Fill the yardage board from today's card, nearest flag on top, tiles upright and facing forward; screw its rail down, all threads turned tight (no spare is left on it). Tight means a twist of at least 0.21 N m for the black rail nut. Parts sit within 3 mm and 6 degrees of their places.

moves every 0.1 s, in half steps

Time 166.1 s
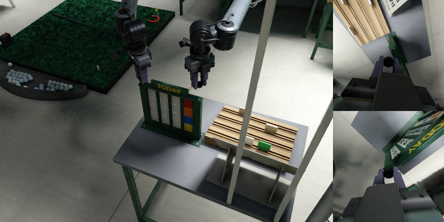C546 R462690478500600500551500414028e454627566 L517684456500600500413500452029e566626520

L497536471500480500500e539508447
L498526494501488502500e534502468
L500512500e517502486
hold
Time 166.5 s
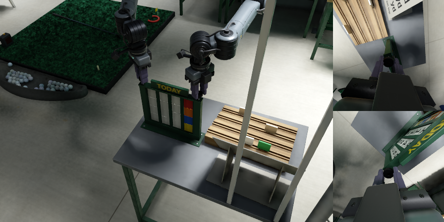C546 R462690478500600500551500414028e454627566 L517690452500600500418500443029e572627512

hold
hold
L500502500
R499506498 L500508500
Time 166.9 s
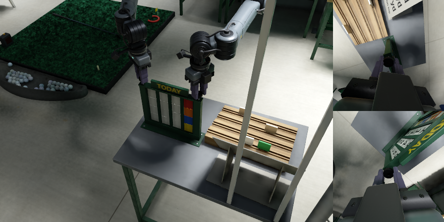C546 R462690478500600500551500414028e454627566 L517690453500600500418500443029e572627512

R499512498500502500500 L500512500500502500500
R499514498500510500500 L499512498500512500500
R500512500500524500500 L499510498500524500500
R500506500500544500500 L498506501500542500500
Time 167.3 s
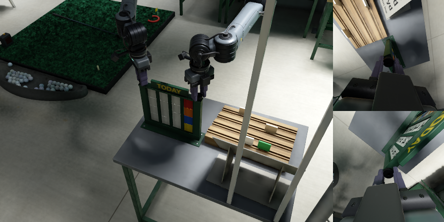C546 R462693478500600500539500408028e453627566 L516692452500600500411500455029e575627509

R500502500502556499500 L500502500500556500500
R500498500500544500500 L500498500500546500500
R500492500500526500500 L500494500500526500500
L500492500500512500500
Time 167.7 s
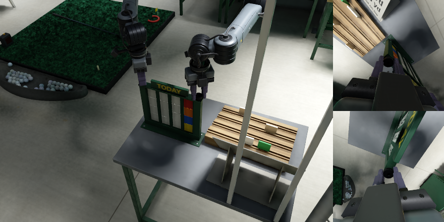C546 R461693478500600500512500401028e453627567 L516692452500600500402500481029e573628508

R500492500500504500500
hold
hold
R500492500500546500500 L500492500500546500500e496498515
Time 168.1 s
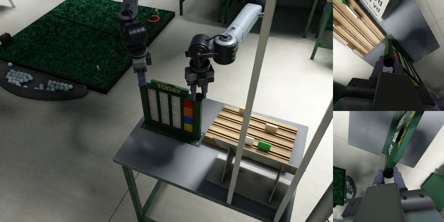C546 R461693478500600500507500400028e453627567 L516692452500600500401500486029e573628507

R500492500500592500500 L500492500500592500500e494500513
R500494500500608500500 L500494500500608500500e491500511
R500494500500610500500 L500494500500608500500e489502509
R500494500502610499500 L500494500500608500500e490502507
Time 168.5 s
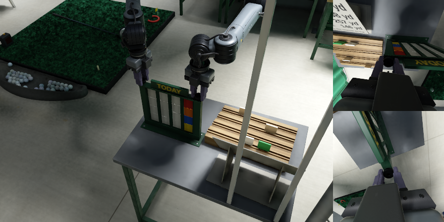C546 R462693478500600500433500426028e452627568 L517692452500600500421500562029e574628508

R500494500500610500500 L500494500500610500500e493500507
R500496500500608500500 L500494500500610500500e493502507
R500496500502608499500 L500496500500608500500e494502506
R500496500500608500500 L500496500500608500500e494502506
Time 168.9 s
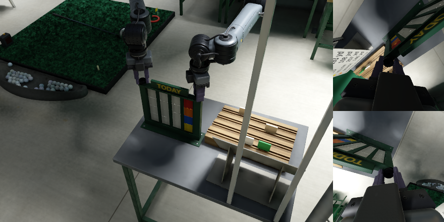C546 R462693478500600500400500500028e452627567 L517692452500600500492500600029e574628508

R500496500500610500500 L500496500500608500500e495500503
R500496500500610500500 L500496500500610500500e496502505
R500498500500608500500 L500496500500610500500e496504505
R500498500500608500500 L500498500500608500500e497502502
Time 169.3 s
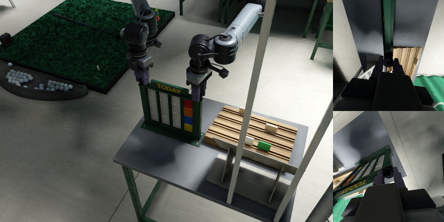C546 R462693478500600500433500574028e452628563 L517692452500600500568500574029e574628508

R500498500500608500500 L500498500500608500500e499500503
R500498500500608500500 L500498500500608500500e499502503
R500500500500608500500 L500498500500608500500e500502500
R500500500500608500500e509502482 L500498500500608500500e503502501
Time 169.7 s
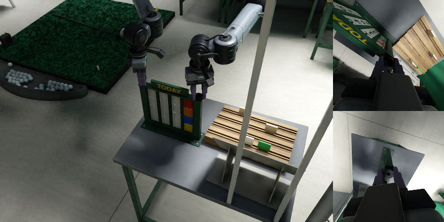C546 R462693478500600500510500600028e454628558 L516692452500600500600500500029e574628507

R500500500500608500500e503502493 L500500500500600500500e504500502
R500500500500608500500e502502499 L500500500500562500500
R498500501500602500514e502502499 L500500500500522500513
R498500501500564500500
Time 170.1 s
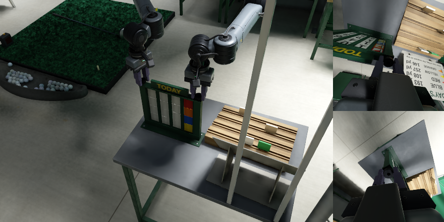C546 R462693478500600500576500566029e455628557 L516692452500600500593500463029e574628507

hold
R500500500
R503500501500492500500 L501498502500492500500
R500500500500454500500 L501498502500454500500
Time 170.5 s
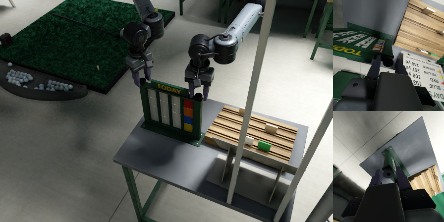C546 R462693478500600500573500568042e455628557 L517692452500600500595500470042e574628508

R500500500500414500500 L498500501500414500500
R498500501500396500500 L498500501498396501500
R500500500499392498500 L500500500498394501500
R500500500499392498500 L502500499500392500500
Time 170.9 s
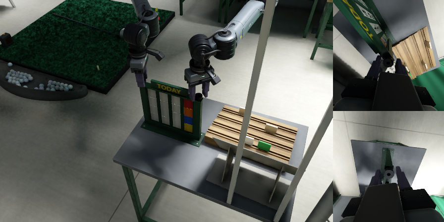C546 R462693478500600501504499600042e453628562 L516692452500600500589500546042e577627512

R500500500500392500500 L500500500500392500500
R500498500500392500500 L500500500500394500500
R500500500499392498500 L500500500500394500500
R500500500499394498500 L500500500500392500500
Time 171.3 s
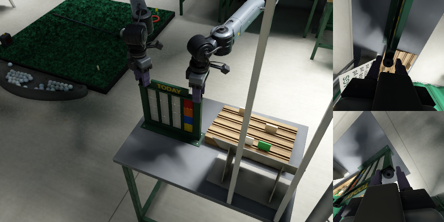C546 R462693478500600500429500570042e452627566 L516693453500600500527500596042e579626514

R500498500500394500500 L500498500500392500500
R500500500500392500500 L500498500500394500500
R500500500499394498500 L500500500499394498500
R500500500499394498500 L500502500499392498500
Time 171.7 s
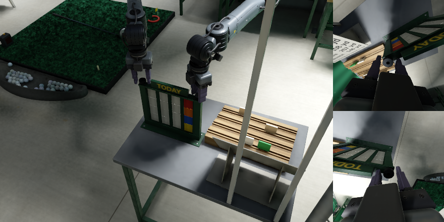C546 R462693478500600500400500496042e452627567 L516692452500600500447500585042e581626515

R500500500500392500500 L500500500500392500500
R500500500500392500500 L500500500500394500500
R500500500500392500500 L500500500500394500500
R500500500500394500500 L500500500500392500500
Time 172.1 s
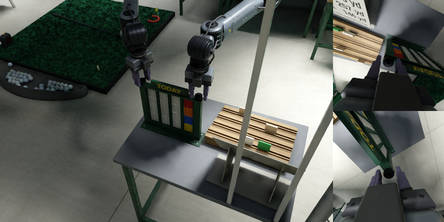C546 R462693478500600500435500424042e452627567 L517692452500600500402500519042e581626514

R500500500500394500500 L498500501500392500500
R500500500500392500500 L500500500500392500500
R502498499500392500500 L502500499500394500500
R500500500502394499500 L500500500500394500500
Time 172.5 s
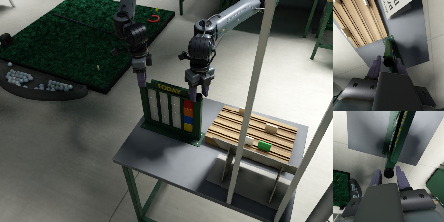C546 R462693478500600500512500401042e452628564 L517692453499600500419500441042e578626513

R500500500502394499500 L499500498500392500500
R500500500500392500500 L499500498499392498500
R500500500500392500500 L498500501502394499500
R500500500500394500500 L500500500502394499500
